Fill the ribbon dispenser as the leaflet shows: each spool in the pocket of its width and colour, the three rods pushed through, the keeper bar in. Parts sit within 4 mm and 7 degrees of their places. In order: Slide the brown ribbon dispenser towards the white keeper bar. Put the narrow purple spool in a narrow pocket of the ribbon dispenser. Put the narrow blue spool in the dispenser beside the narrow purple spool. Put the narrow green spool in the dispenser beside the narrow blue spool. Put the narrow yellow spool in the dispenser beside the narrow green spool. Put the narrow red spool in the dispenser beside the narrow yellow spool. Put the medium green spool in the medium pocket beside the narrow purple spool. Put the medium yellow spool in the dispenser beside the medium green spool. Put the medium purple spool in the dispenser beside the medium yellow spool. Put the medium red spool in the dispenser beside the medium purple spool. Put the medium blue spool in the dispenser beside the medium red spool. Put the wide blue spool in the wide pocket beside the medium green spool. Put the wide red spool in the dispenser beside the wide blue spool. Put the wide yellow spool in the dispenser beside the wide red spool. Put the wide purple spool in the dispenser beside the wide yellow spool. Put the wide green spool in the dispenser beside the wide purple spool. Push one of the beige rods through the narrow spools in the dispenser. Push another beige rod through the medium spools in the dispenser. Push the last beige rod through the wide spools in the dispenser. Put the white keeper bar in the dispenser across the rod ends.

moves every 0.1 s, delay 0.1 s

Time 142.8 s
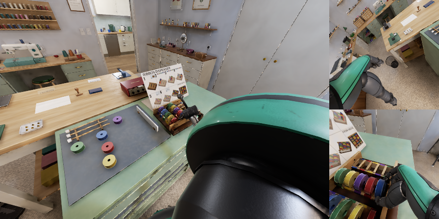C539 R540624390467583545581500559033t515513625i515577626m506545562r490543556l478541551e565605270 L358526207499600499573500432096t515512623i521394624m504394625r487393622l472396602e414535134 E452537

R501503498502500501500
hold
hold
Rt500509499i501490499
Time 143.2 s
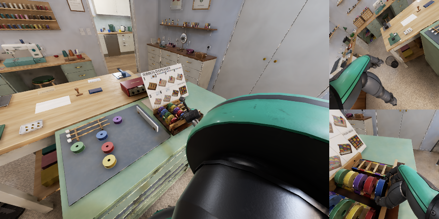C539 R540625389466581548581500558033t515513625i515578626m506545562r490543556l478541551e566605268 L358526207499600499573500432096t515512623i521394624m504394625r487393622l472396602e414535134 E452537

Rt500503500i500497500
Rt500499500i500501500
Rt500498500i500501500
Rt500498500i500501500
Rt500497500i500502500
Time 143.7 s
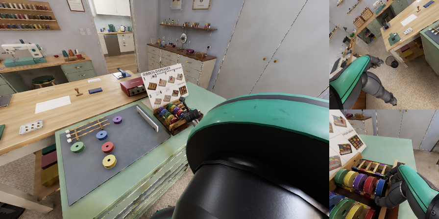C539 R540625389466581547581500558036t515512625i515580626m506545562r490543556l478541551e566605268 L358526207499600499573500432096t515512623i521394624m504394625r487393622l472396602e414535134 E452537

Rt500495500i500507500m500500502r500499501l500499501
Rt500493500i500510500m500499506r500499502l500499504
Rt500495500i500507500m500498507r500498506l500499503
Rt500498500m500499507r500499504l501499506
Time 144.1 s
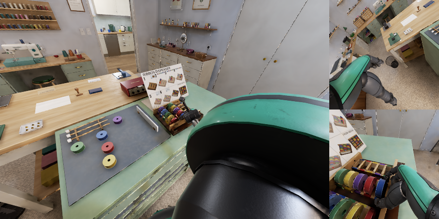C539 R540625389466581547581500559045t515506625i515588626m506544566r490542558l478540553e566605268 L358526207499600499573500432096t515512623i521394624m504394625r487393622l472396602e414535134 E452537

Rm500500506r500497504l501499504
Rr500498503l501499504
R502500499m500500503r500499503
R502491499
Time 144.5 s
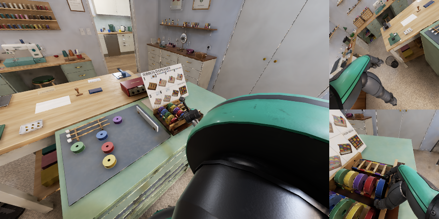C539 R540625389466581547581500558046t515505625i515589626m506543573r490539563l479539558e566605268 L358526207499600499573500432096t515512623i521394624m504394625r487393622l472396602e414535134 E452537

R501481499l500500501
R499469498500499500500r500501501
R495463497501497498500r500501501e498498527
R481469493503490493500r500501501
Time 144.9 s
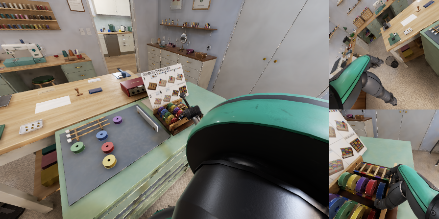C539 R540615389466581547581499559046t515505625i515589626m506543574r490540565l478539559e567605272 L358526207499600499573500432096t515512623i521394624m504394625r487393622l472396602e414535134 E452537

R465480488504483486500r500500501
R453490484506478482500r500500501
R447497481507476480500e506495521
R444500480508474479500e505494525
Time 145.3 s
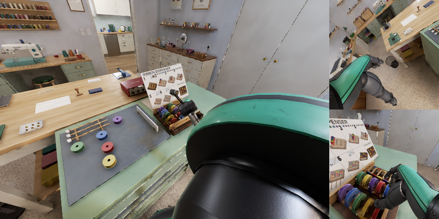C539 R524607384472585545561479577046t515505625i515589626m506543574r490540566l478539560e572602274 L358526207499600499573500432096t515512623i521394624m504394625r487393622l472396602e414535134 E452537

R445501480508474479500e500494531
R445501481508474479500
R445503481507473479500
R444504481507473478500
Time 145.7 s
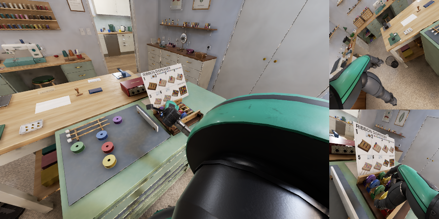C539 R500607377483587547519457588046t515505625i515589626m506543574r490540566l478539560e575599283 L358526207499600499573500432096t515512623i521394624m504394625r487393622l472396602e414535134 E452537

R444505481508474479500e479496543
R445505481508474479500
R445506481507473479500
R445506480507473479500
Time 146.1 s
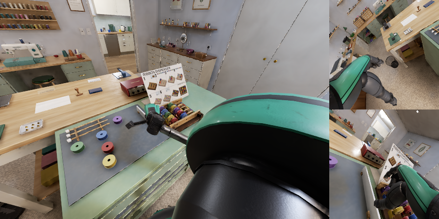C539 R476608369493585551471449581046t515505625i515589626m506543574r490540566l478539560e570597296 L358526207499600499573500432096t515512623i521394624m504394625r487393622l472396602e414535134 E452537

R445507480508473479500
R444508481508473479500
R444509481507474479500
R444509480507474479500
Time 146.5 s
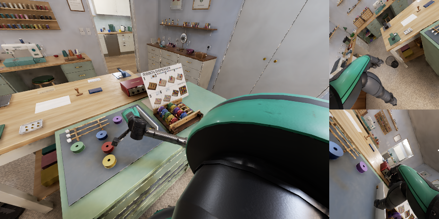C539 R453611362499581559429458556046t515505625i515589626m506543574r490540566l478539560e557595307 L358526207499600499573500432096t515512623i521394624m504394625r487393622l472396602e414535134 E452537

R444509480507473479500
R446508481507474479500
R450508482506476481500
R457507484505479484500
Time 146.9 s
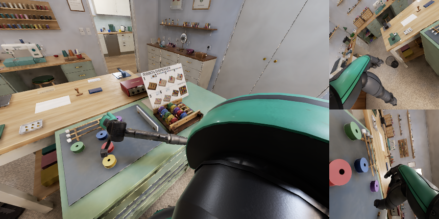C539 R430615355501574568404481522046t515505625i515589626m506543574r490540566l478539560e539593313 L358526207499600499573500432096t515512623i521394624m504394625r487393622l472396602e414535134 E452537

R465505487504483487500
R475503491503488491500
R485502494501492495500
R494501496500495498500
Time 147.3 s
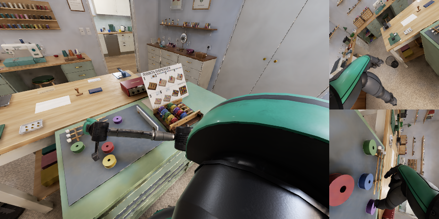C539 R416617350499570572400499500046t515505625i515589626m506543574r490540566l478539560e528589315 L358526207499600499573500432096t515512623i521394624m504394625r487393622l472396602e414535134 E452537

hold
R501500499
hold
R501502499
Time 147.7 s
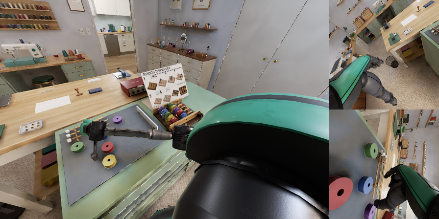C539 R415617350498570572400500497046t515505625i515589626m506543574r490540566l478539560e528589315 L358526207499600499573500432096t515512623i521394624m504394625r487393622l472396602e414535134 E452537

R501508500e487496500
R501516500
R501521501
R501523500
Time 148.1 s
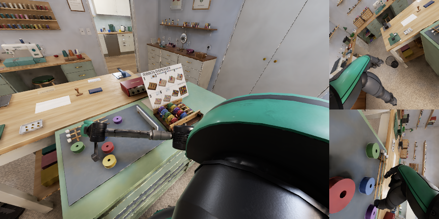C539 R415622350498570572400500498046t515505625i515589626m506543574r490540566l478539560e528590315 L358526207499600499573500432096t515512623i521394624m504394625r487393622l472396602e414535134 E452537

R501521500
R501518499
R501514499
R502511499
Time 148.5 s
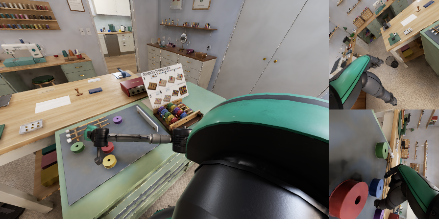C539 R414630351498570572400500498046t515505625i515589626m506543574r490540566l478539560e528591313 L358526207499600499573500432096t515512623i521394624m504394625r487393622l472396602e414535134 E452537

hold
R502503499
R502501499
hold
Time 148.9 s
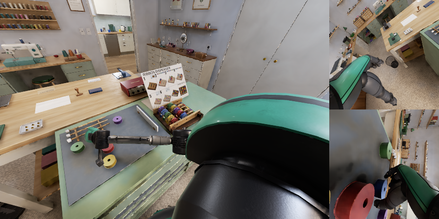C539 R414632351498570572400499497046t515505625i515589626m506543574r490540566l478539560e528592312 L358526207499600499573500432096t515512623i521394624m504394625r487393622l472396602e414535134 E452537

hold
hold
R502500499
hold
R502500499
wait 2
Rt500504500i500497500
Rt500510500i500491500
Rt500511500i500491500
Rt500510500i500491500
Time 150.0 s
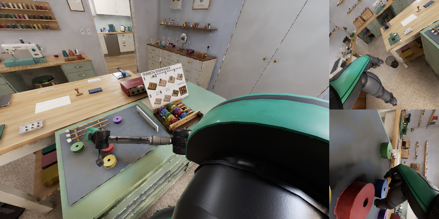C539 R415632351498570572400499497037t515511625i515584626m506543574r490540566l478539560e528592312 L358526207499600499573500432096t515512623i521394624m504394625r487393622l472396602e414535134 E452537

Rt500509500i501489500
R502500499t500501499i501497499
Rt500505499i501493499m500500498r500500498l501500498
Rt501510498i501490498m500500497r500500497
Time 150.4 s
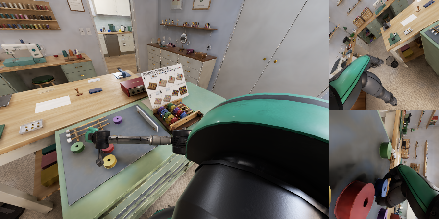C539 R415632351498570572400499497033t515513625i515580626m506543574r490540566l478539560e528592312 L358526207499600499573500432096t515512623i521394624m504394625r487393622l472396602e414535134 E452537

Rm500500497l501500497
Rt501513499i501488499m500500497r500500497l501500497
Rm500500497r500500497
Rm500500497r500500497l500500498
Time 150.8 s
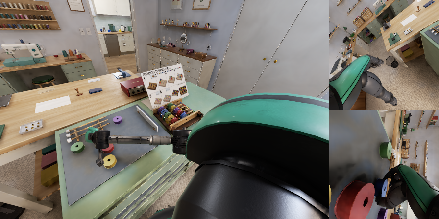C539 R415632351498570572400499497032t515514624i515579625m506543570r490540562l479539556e528592312 L358526207499600499573500432096t515512623i521394624m504394625r487393622l472396602e414535134 E452537

Rm500500497r500500497l500500498
R502495499
R502486499m500500497r500501497l500501498
R503473501500502501500
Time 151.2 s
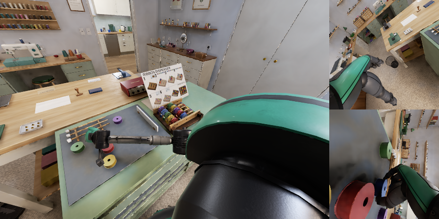C539 R415630351498570572400500497032t515515624i515580625m506543567r490540559l479539554e528591313 L358526207499600499573500432096t515512623i521394624m504394625r487393622l472396602e414535134 E452537

R507462503500504502500m500500497l500501498
R518460510498508506500
R533466521496515511500m500501498r499501499l500501499
R545473530494522516500e520499504
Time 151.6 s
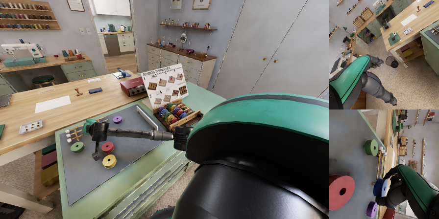C539 R420615354499571570400493506032t515515624i515580626m506543564r491541557l479540552e534590316 L358526207499600499573500432096t515512623i521394624m504394625r487393622l472396602e414535134 E452537

R550476533494525518500
R553476534494526519500m500501499r500502499l500501499
R554477535494526519500
R554479536493526520500
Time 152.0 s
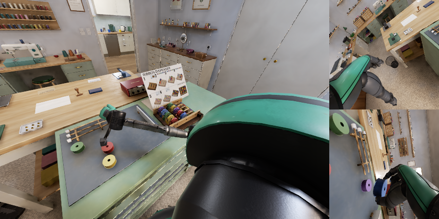C539 R440605367503578563414470541032t515515624i515580626m506545563r490542556l478542551e549591315 L358526207499600499573500432096t515512623i521394624m504394625r487393622l472396602e414535134 E452537

R555483536493527520500
R557487537493528520500
R559491537493528520500e506503494
R559496537493528520500e503504494
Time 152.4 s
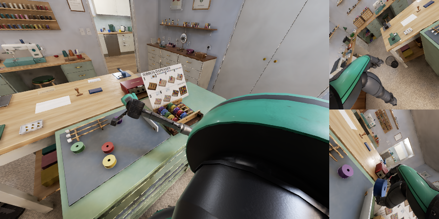C539 R462597382500584554447455571033t515515624i515580626m506545562r490543556l478542551e559591311 L358526207499600499573500432096t515512623i521394624m504394625r487393622l472396602e414535134 E452537

R559500538493528520500e497506493
R560503538493528520500e492508493
R560505537493529521500e488507496
R559508536493529521500
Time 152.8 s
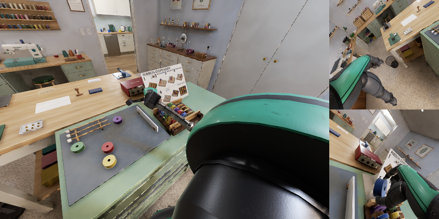C539 R486597398494589546492454588033t515515624i515580626m506545562r490543556l478542551e563594306 L358526207499600499573500432096t515512623i521394624m504394625r487393622l472396602e414536134 E452537

R559511536493528520500
R559513536493527520500
R558514536493528521500
R557516534493527520500e475495518
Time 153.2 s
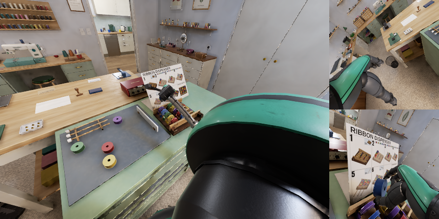C539 R510600413484590541539468586033t515515624i515579626m506545562r490543556l478542551e559596304 L358526207499600499573500432096t515512623i521394624m504394625r487393622l472396602e414535134 E452537

R554516532493526519500e477491522
R549516529494523517500e478488524
R540514523495520515500e479487524
R531511517496515511500
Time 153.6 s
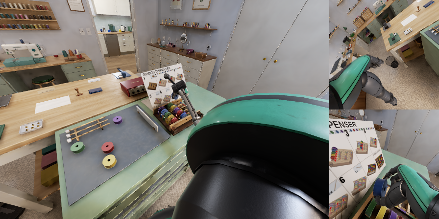C539 R530606426474588540572490569033t515515624i515580626m506545562r490543556l478542551e555594310 L358526207499600499573500432096t515512623i521394624m504394625r487393622l472396602e414535134 E452537

R522509511498510507500
R513505505499506504500
hold
R502501499
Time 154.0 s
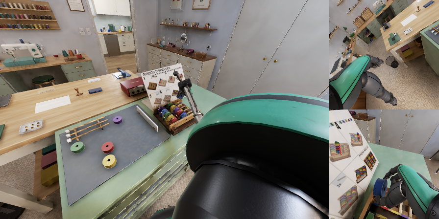C539 R538608431471587541581500559033t515515624i515580626m506545562r490543556l478542551e553592312 L358526207499600499573500432096t515512623i521394624m504394625r487393622l472396602e414535134 E452537

R501502498
Rt502512498
hold
hold
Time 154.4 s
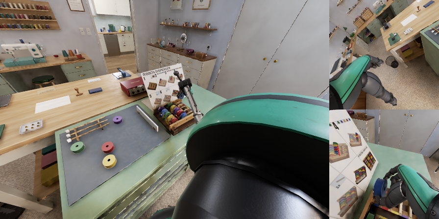C539 R538608431471587541581500558032t516515624i515580626m506545562r490543556l478542551e553592312 L358526207499600499573500432096t515512623i521394624m504394625r487393622l472396602e414535134 E452537

R500502497
hold
hold
hold
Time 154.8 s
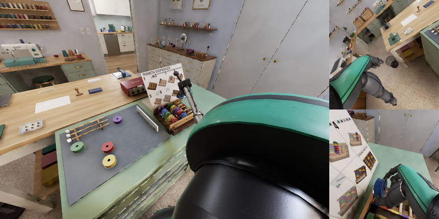C539 R537608430471587541581500558032t516515624i515580626m506545562r490543556l478542551e553592312 L358526207499600499573500432096t515512623i521394624m504394625r487393622l472396602e414535134 E452537

R500509499502500501500
R499518499503501503500
R498524499504501504500
R498524499505500504500
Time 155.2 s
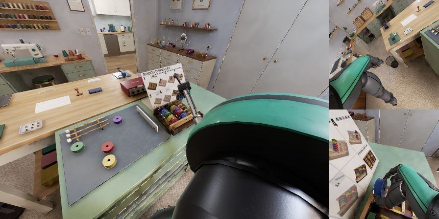C539 R537614431469584544582500558032t516515624i515580626m506545562r490543556l478542551e553594310 L358526207499600499573500432096t515512623i521394624m504394625r487393622l472396602e414535134 E452537

R499520498
R500513498
R500507499
R500505499501501501500
